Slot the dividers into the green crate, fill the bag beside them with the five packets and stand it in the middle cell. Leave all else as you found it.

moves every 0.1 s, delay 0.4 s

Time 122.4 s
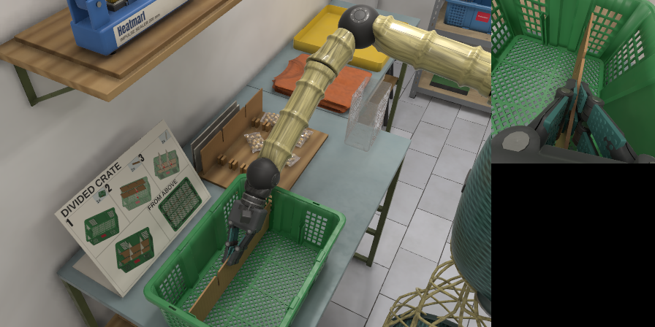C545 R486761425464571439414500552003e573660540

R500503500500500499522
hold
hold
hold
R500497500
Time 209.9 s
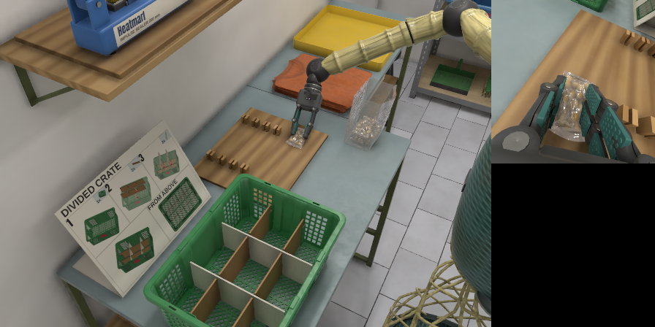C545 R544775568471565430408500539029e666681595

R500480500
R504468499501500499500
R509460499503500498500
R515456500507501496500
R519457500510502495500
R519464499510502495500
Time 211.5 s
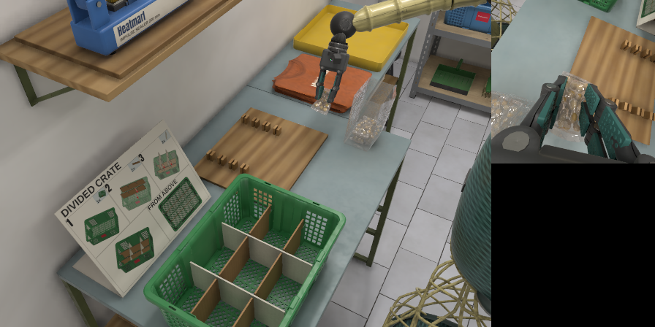C545 R564734568478586454410501544029e693655594

R532472500513502492500
R535480499513502492500
R539488499513502493500
R534502499511502494500
R524514500508501495500
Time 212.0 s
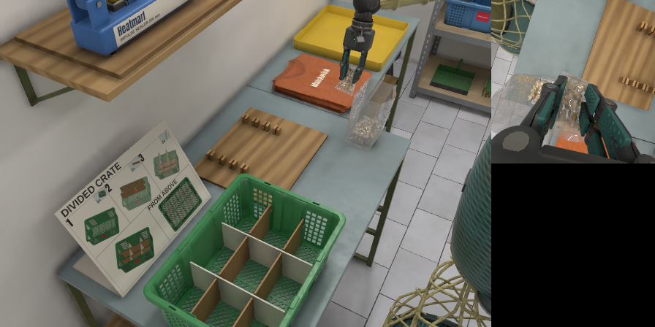C545 R584712568490598480413501549029e710648590

R511513500504500496500
hold
R500500499
hold
hold
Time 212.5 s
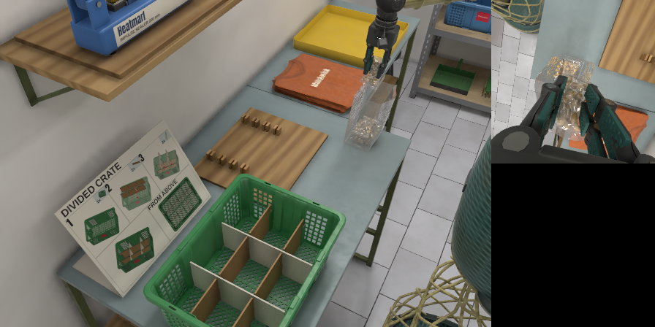C545 R600712568499600500414499551029e719652588

R499500499
R497500498 B500500499
R496500498 B500500496
R496499498500499500500 B500500492
R495499497 B500500488
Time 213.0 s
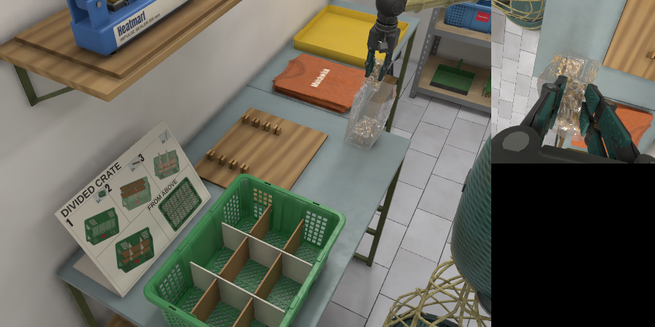C545 R600712568500600500414500551029e718651588

R492499496500499500500 B500500485
R488500494500498500500 B500500483
R485500493500497500500 B500500481
R482499492500497500500 B500500480
R480499491500496500500e478492505 B500500479
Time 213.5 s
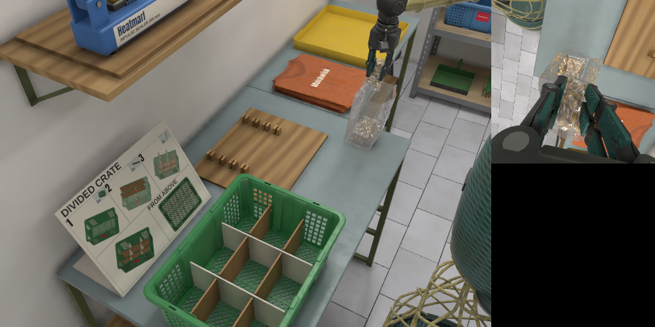C545 R602712569500600500415500553029e721649587

R479500491500496501500 B500500478
R478500491500496501500 B500500477
R477499490500496500500 B500500478
R476499490500496500500 B500500479
R476499490500496500500 B500500481
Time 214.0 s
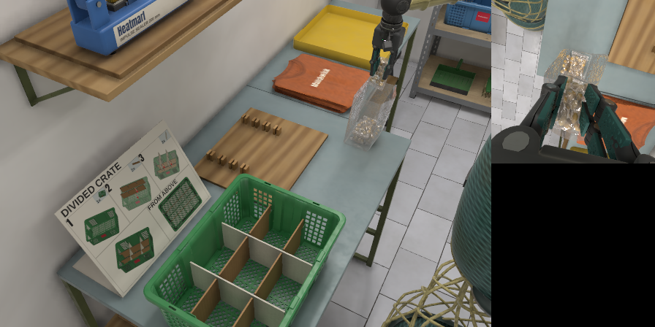C545 R605712570501600500416501554029e723645586

R478500490500496500500 B500500483
R480500491500496501500 B500500485
R482499492500497501500 B500500488
R484499493500497500500 B500500492
R486499494500497500500 B500500495
